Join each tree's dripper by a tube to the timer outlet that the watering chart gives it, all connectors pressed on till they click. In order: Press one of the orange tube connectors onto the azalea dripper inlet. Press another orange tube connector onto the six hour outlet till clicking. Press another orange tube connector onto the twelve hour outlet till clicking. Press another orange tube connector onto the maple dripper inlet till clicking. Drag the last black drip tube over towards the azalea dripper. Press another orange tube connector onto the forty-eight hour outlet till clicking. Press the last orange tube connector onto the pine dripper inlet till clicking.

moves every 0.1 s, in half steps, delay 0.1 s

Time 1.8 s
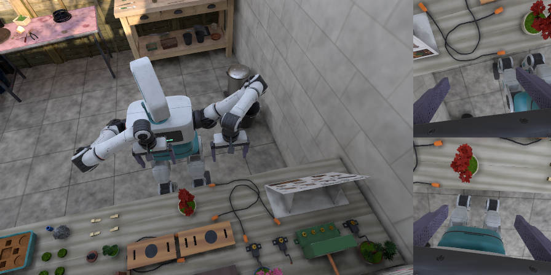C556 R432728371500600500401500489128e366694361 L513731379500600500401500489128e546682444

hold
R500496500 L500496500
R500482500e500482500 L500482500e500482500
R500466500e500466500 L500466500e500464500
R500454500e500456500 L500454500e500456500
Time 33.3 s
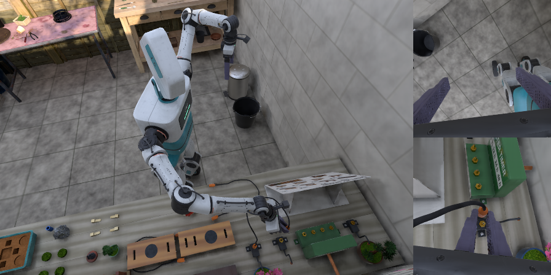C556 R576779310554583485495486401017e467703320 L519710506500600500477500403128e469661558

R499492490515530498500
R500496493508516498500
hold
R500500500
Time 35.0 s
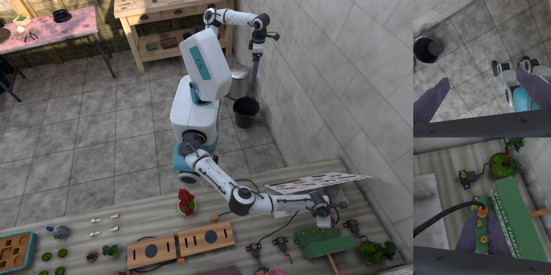C556 R631777314552585488478500402017e522703318 L556710507500600500487500401128e500661554

hold
hold
hold
hold
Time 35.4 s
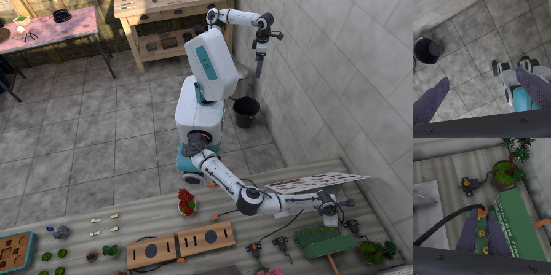C556 R636777315552585489479500402017e527703318 L559710507500600500488500401128e503661554

hold
R500500500502502501500
hold
hold
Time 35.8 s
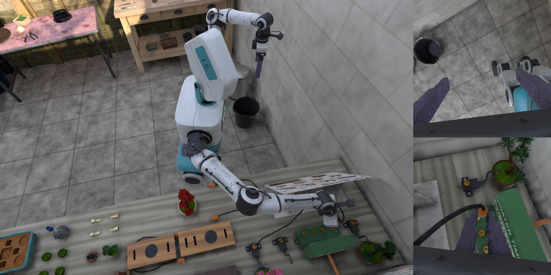C556 R635777315552585489479500402017e527703318 L559710507500600500488500401128e503661554

hold
hold
hold
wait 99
R503514502
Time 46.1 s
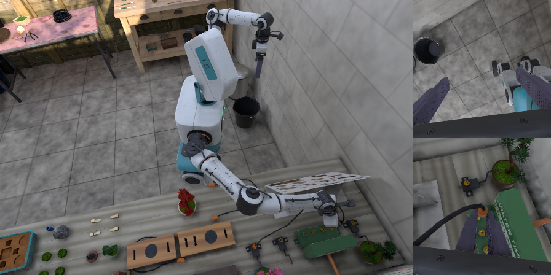C556 R635777315552585489479500402017e527703318 L559710507500600500488500401128e503661554

R506532505
R508546506497500500500
R509552504497502500500
R508554503497502500500
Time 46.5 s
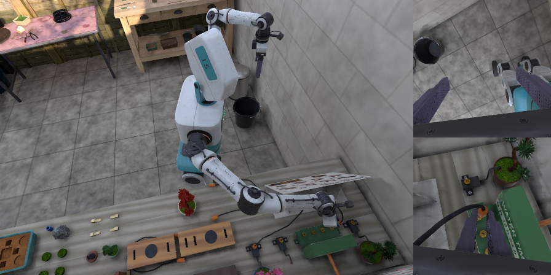C556 R636783316552585488479500402017e529706320 L559710507500600500488500401128e503661554

R505550504
R502542501
R503530500
R502516501497500500500
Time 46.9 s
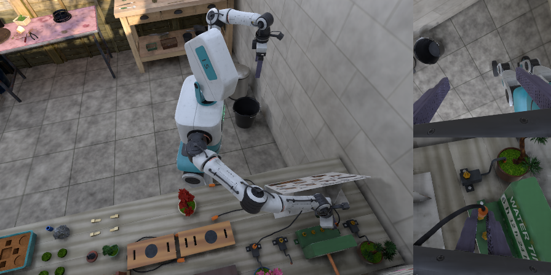C556 R638793317551585487478498403017e532711322 L559710507500600500488500401128e503661554

hold
R500500500500500500500
hold
hold
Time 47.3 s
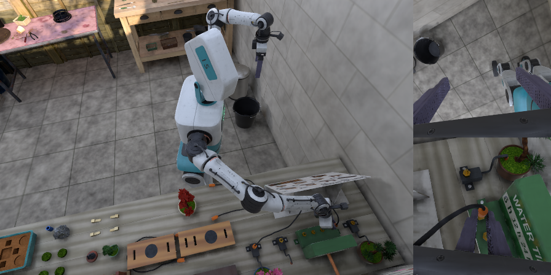C556 R638796317551585486478497403017e533713323 L559710507500600500488500401128e503661554

hold
hold
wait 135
R500506500
R500512500e505502504
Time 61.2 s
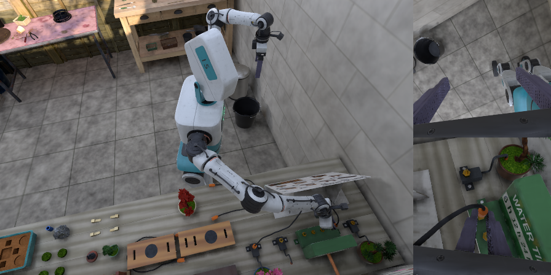C556 R638796317551585486478498403017e533713323 L559710507500600500488500401128e503661554

R500516500e506504505
R500516500e506504505
R500518500
R500516500
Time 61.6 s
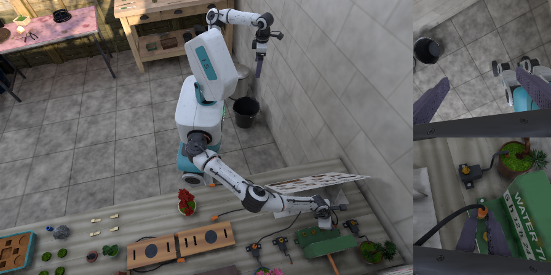C556 R638799317551585486478498403017e534713324 L559710507500600500488500401128e503661554

R501518498
R501526498500500503500
R501528498
R501530498501500506500
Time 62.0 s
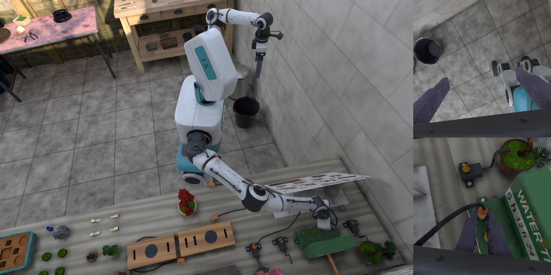C556 R638801317551585486478498403017e535715325 L558710507500600500488500401128e503661554

hold
hold
R497518500500500503500
R496510499500500500500
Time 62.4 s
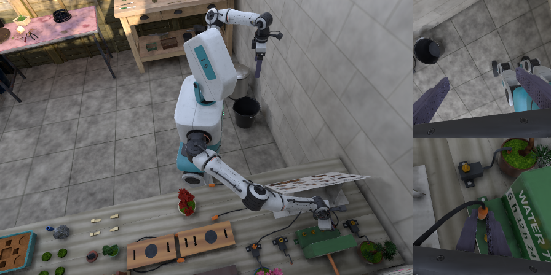C556 R638802317551585487478498403017e535716326 L558710507500600500488500401128e503661554

R494504501
R494500501500500500500
hold
hold
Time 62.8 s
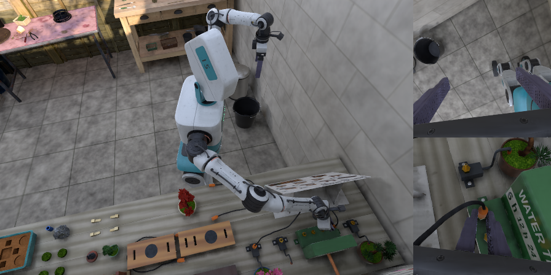C556 R638802317552584486478498403017e534715324 L559710507500600500488500401128e503661554

R498502499498500489500
R501504498498500479500
R503510500501500486500
R504516498501500498500e500520500
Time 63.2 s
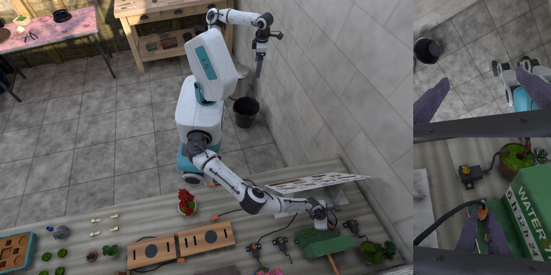C556 R638802317557581485478498403017e532715322 L559710507500600500488500401128e503661554

R504522498502500504500
R504528498501500506500
R504528498
R504526498
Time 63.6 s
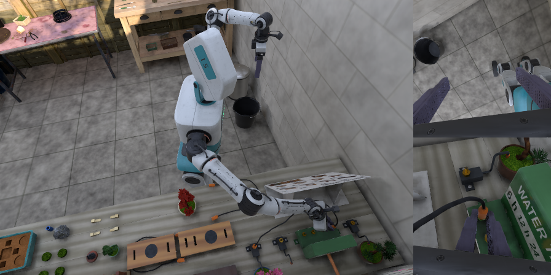C556 R638803317560579486478500403017e531717321 L558710507500600500488500401128e503661554

R501518498500500503500
R498508499500500500500
R498502499
R497498500500500500500
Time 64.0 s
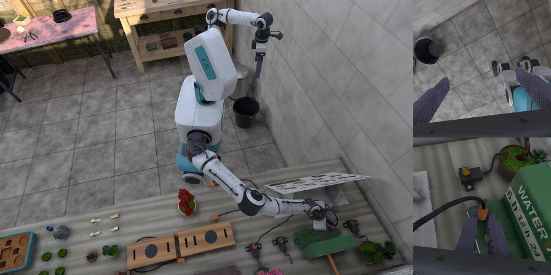C556 R638803317561578486477500403017e531717321 L558710507500600500488500401128e503661554

hold
hold
hold
R497498500500500500517
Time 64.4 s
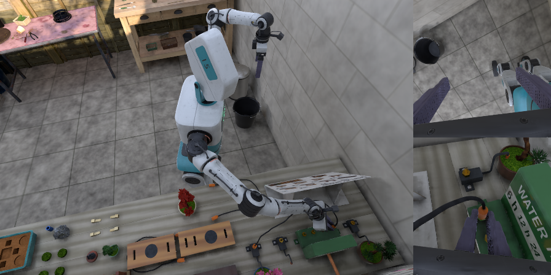C556 R638803317561578486477500403017e530716320 L559710507500600500488500401128e503661554

hold
hold
hold
R499494502
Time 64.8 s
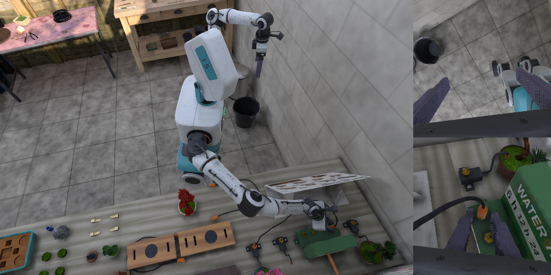C556 R638803317561578486477500403034e530716320 L559710507500600500488500401128e503661554

R486482505
R471462508
R461440505
R457426500
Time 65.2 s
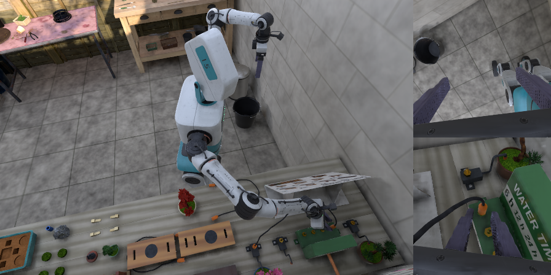C556 R634797318561578486477500403034e527713317 L559710507500600500488500401128e503661554

R452418491e438456463
R443418482e432462464
R432424474e422474464
R422436474500498503500e415484466
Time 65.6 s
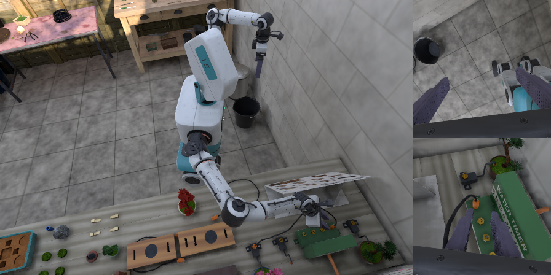C556 R622779315561578486477500403034e514705309 L559710507500600500488500401128e503661554

R411448475500498510500
R402458481498498519500
R396470489498498526500
R390482497498498533500
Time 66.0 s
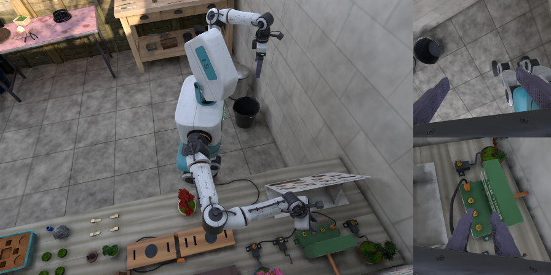C556 R605769310556581486478498402034e495703302 L559710507500600500488500401128e503661554

R386492509498496539500
R386498519497496540500
R387504530498496539500
R388510538500496540500e490498500
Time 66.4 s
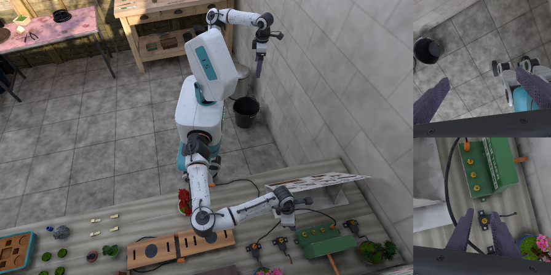C556 R578766312532594484483489402034e486705300 L559710507500600500488500401128e503661554

R392514546501496541500e497490500
R399516554501496541500
R403520562501494541500
R407524567503494540500
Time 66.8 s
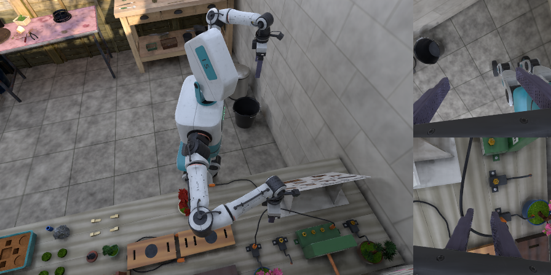C556 R556769322505599485490485402034e484704300 L559710507500600500488500401128e503661554

R410526573505496539500
R416528575505496539500
R422532577505496539500e558478513
R427536577505496539500
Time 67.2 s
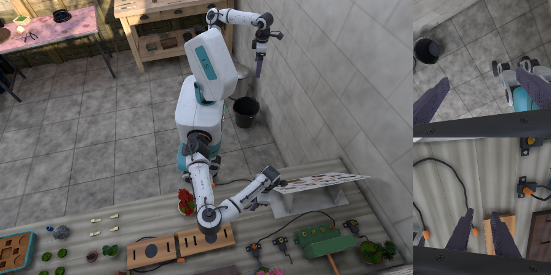C556 R536775338477596486498485401034e491702301 L559710507500600500488500401128e503661554

R431540578507496538500
R434544581508496536500
R438546579508498536500
R441550575509498537500
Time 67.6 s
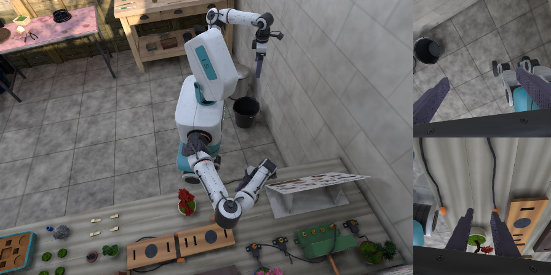C556 R521784355452587488505489401034e507700306 L559710507500600500488500401128e503661554

R443554575511498536500e585536547
R446556575509498534500
R454552568508500529500
R463548559507500520500
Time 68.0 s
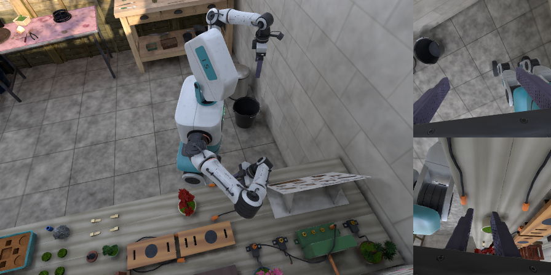C556 R508796371430571491509496401034e526707317 L559710507500600500488500401128e503661554

R471540548506500512500
R479530537504502508500
R489516522
hold
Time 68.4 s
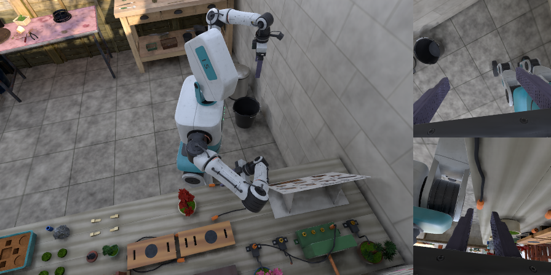C556 R502803380423564493509499400034e535718325 L559710507500600500488500401128e503661554

hold
hold
R486506499
R467514498
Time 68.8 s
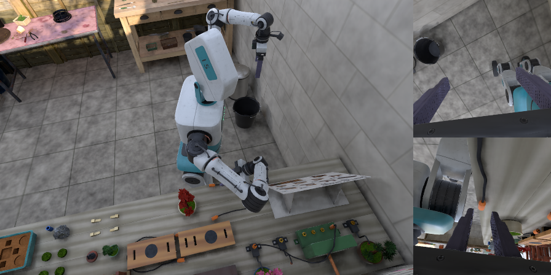C556 R502804380424564493508500400034e535718325 L559710507500600500488500401128e503661554

R455522496500498500500e481532486
R452526497e481536488
R460532497
R470532497e486530495
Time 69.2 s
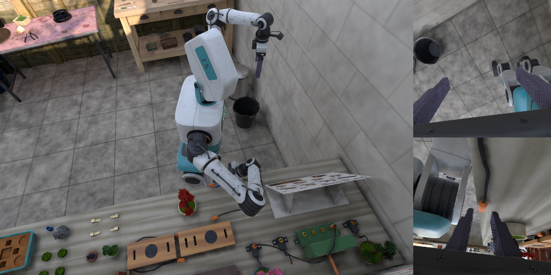C556 R492809380424564492509500400034e532724323 L559710507500600500488500401128e503661554

R478528499e486530495
R487522500e488526496
R496514499e492514497
hold
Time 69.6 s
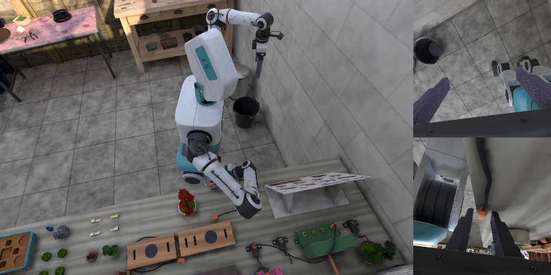C556 R488814379424564493509500400034e529730322 L559710507500600500488500401128e503661554

R500500500
R500500500500500500466
hold
hold
hold
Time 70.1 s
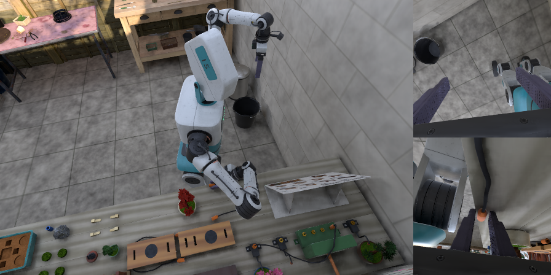C556 R488815379424564493509500400017e529730322 L559710507500600500488500401128e503661554

hold
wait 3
R500496500
R503484500
R506470495
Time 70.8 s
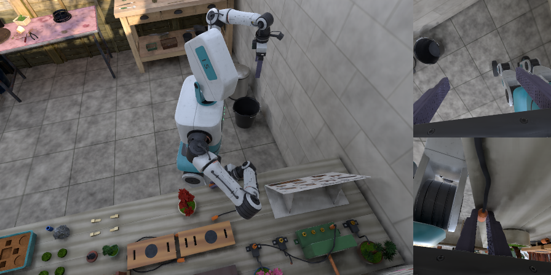C556 R489814379424564493509500400017e529730322 L559710507500600500488500401128e503661554

R512458484500500497500
R524448471498500493500
R539446455496500485500
R552448441496500479500
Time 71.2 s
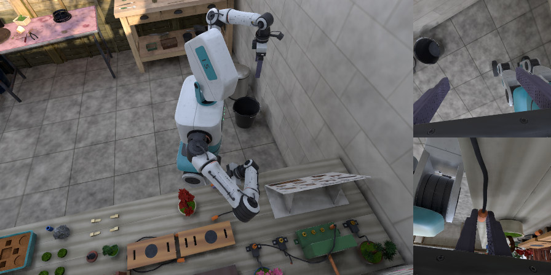C556 R493804374427568492509498400017e526724317 L559710507500600500488500401128e503661554

R561452433494502475500
R567458428492502471500
R571464423491502468500e431458468 Le500500500
R572468421491502468500
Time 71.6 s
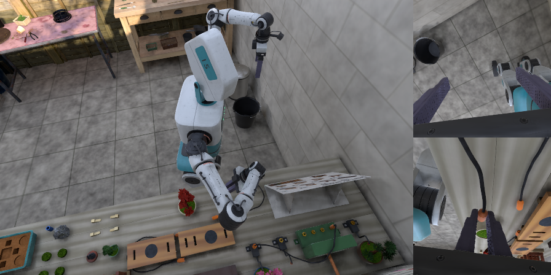C556 R507794360443581491506493400017e511712307 L559710507500600500488500401128e503661554

R573472423493502470500
R575474424493502470500
R578476423494502468500
R581478423494502468500
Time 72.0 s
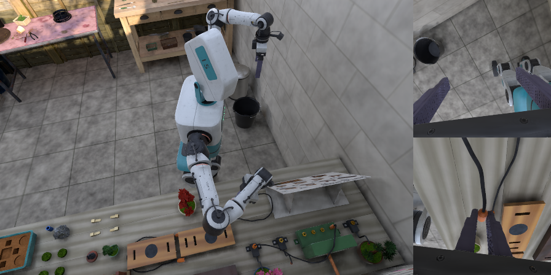C556 R523788343463592489502488401017e496708302 L559710507500600500488500401128e503661554

R581480423494502468500
R584480425494504468500
R585482427495504466500
R587482431495504466500
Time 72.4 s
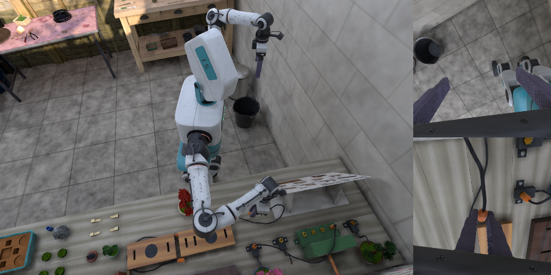C556 R541783327486598487496486401017e486708300 L559710507500600500488500401128e503661554

R592484434495504466500
R596486439498504466500
R599488445498502466500e503492502
R602490451498502466500
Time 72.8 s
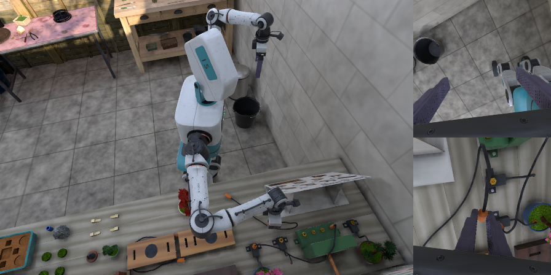C556 R562780313509599486489487401017e484709300 L559710507500600500488500401128e503661554

R609492465499504464500
R612498477501504466500
R616504492501504466500
R615510507501504466500
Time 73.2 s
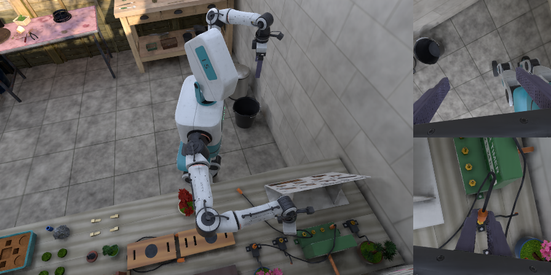C556 R585778306532593485484490402017e489707300 L559710507500600500488500401128e503661554

R611518519501502466500e552500511
R608526526502502467500e555504514
R603536530504502468500e560510517
R594546528503500472500e558522519
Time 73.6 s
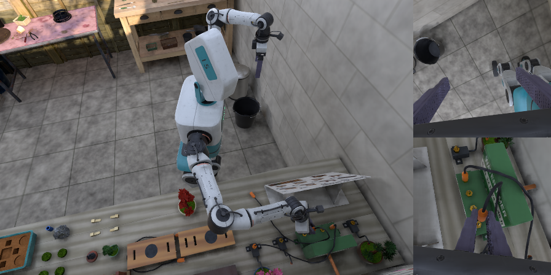C556 R609783310553583485480496402017e500708303 L559710507500600500488500401128e503661554

R578550523502500481500e560524523
R562552517502500491500
R544546508501500496500
R528538503
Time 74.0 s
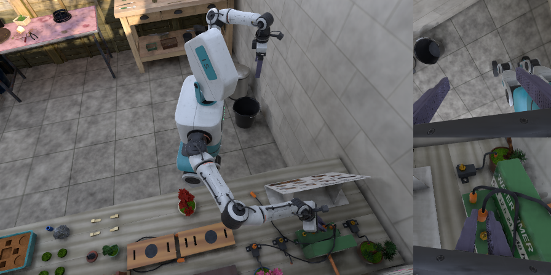C556 R624792313562577486479499402017e513712308 L559710507500600500488500401128e503661554

R513522502
hold
R500502503
hold
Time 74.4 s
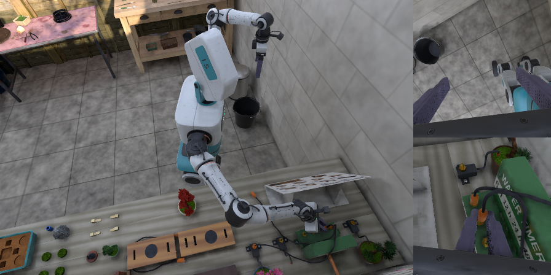C556 R628797314563576486479500402017e518714311 L559710507500600500488500401128e503661554

hold
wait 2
R500506500501500498500
R502514501502500497500
R501516498
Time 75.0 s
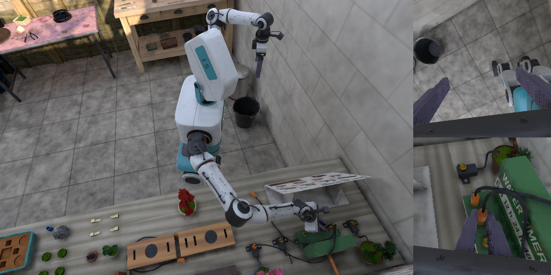C556 R628797314563576486479500402017e518715311 L559710507500600500488500401128e503661554

R501516498
R500516500
R500516500
R501520498
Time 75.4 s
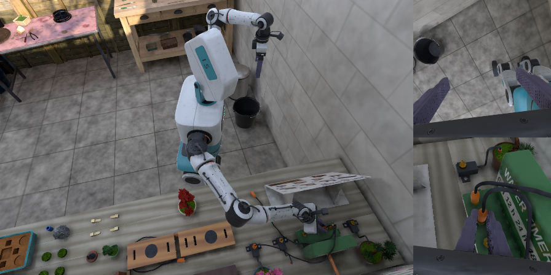C556 R628801314564576487479501402017e518717311 L559710507500600500488500401128e503661554

R503526500
R504528498500500503500
R506530499501500506500
R506526499
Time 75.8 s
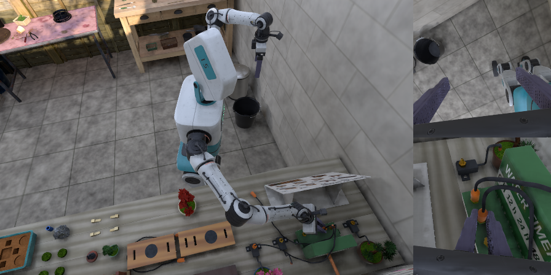C556 R628803314564576487479501402017e519718312 L558710507500600500488500401128e503661554

R504522498
R503516500500500500500
R501508498
R500502500500500500500
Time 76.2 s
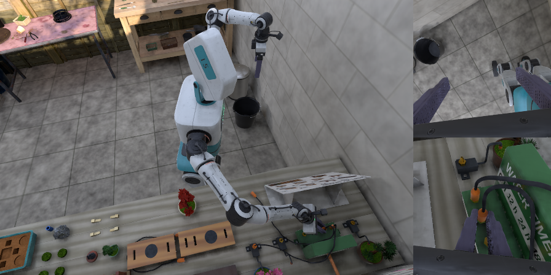C556 R628803314564576487479501402017e519718312 L558710507500600500488500401128e503661554

R500498500
hold
R500498500
hold
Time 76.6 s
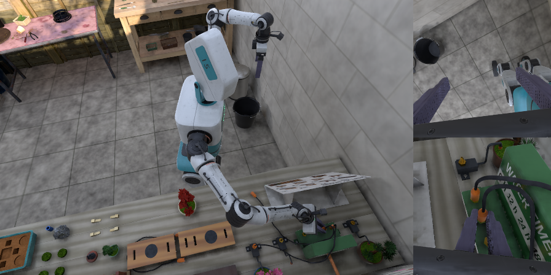C556 R628803314564576487479501402017e519718311 L559710507500600500488500401128e503661554

hold
R500498500501500498517
hold
hold
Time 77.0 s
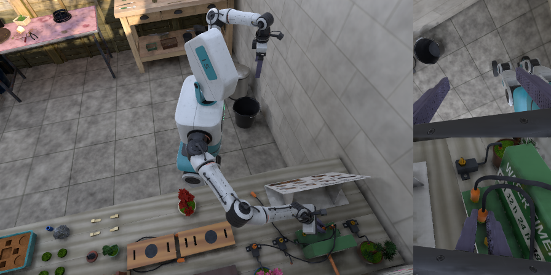C556 R628803314564575487479501402019e518718311 L559710507500600500488500401128e503661554

hold
R492490504
R480472507
R465454506e464472478
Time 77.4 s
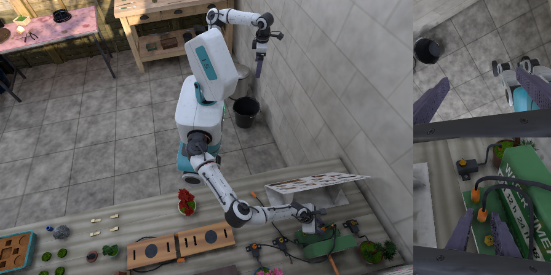C556 R627801314565575487479501402034e517718311 L559710507500600500488500401128e503661554

R455440506
R444436501
R433434492
R422440487502500501500
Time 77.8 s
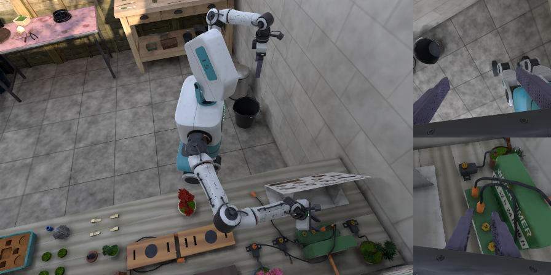C556 R616788315565575487479501402034e506712305 L559710507500600500488500401128e503661554

R416454485506500505500
R418470486516502509500
R427484490526506515500
R431496498534508521500
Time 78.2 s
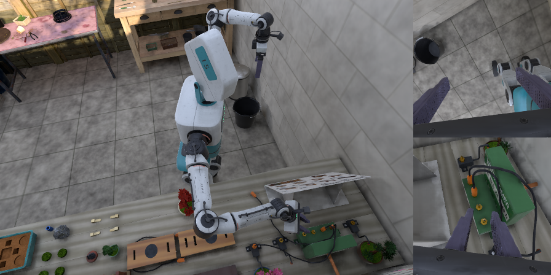C556 R598779311561579492477508403034e487711300 L559710507500600500488500401128e503661554

R429500504541510526500
R424506508543512530500
R422508514543512533500
R422514521543514535500
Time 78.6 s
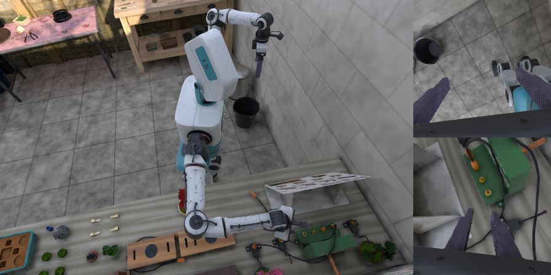C556 R583779312545588512465530411034e478712299 L559710507500600500488500401128e503661554

R424520531541514539500
R428526539539514542500
R437528547536514542500
R446530555533514542500e534494501
